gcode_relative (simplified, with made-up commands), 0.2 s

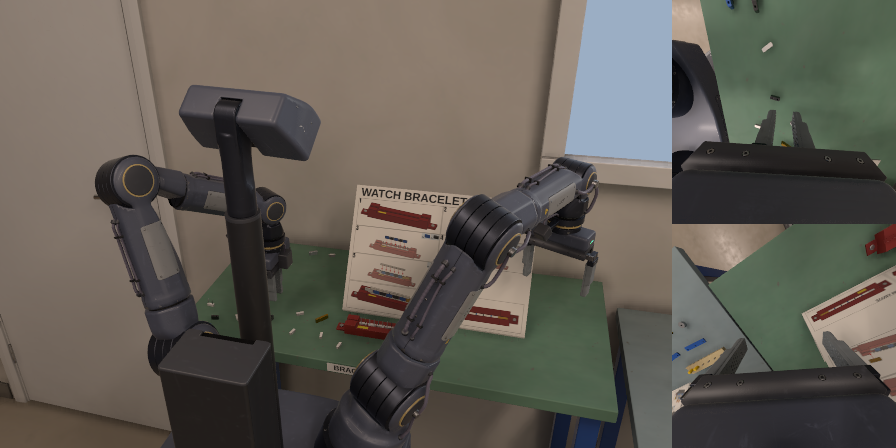R 382 -472 181, 0 0 -100, 40 92 0, 110. L 350 134 71, 0 -1 -100, 100 -4 0, 23. Base. Camera -766 -379 887, 84 27 -47, 29 -96 -3

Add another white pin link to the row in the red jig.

T2 G91 G1 X0.3 Y44.5 Z-0.2 A0.2 B0.0 C-0.3 S22.7
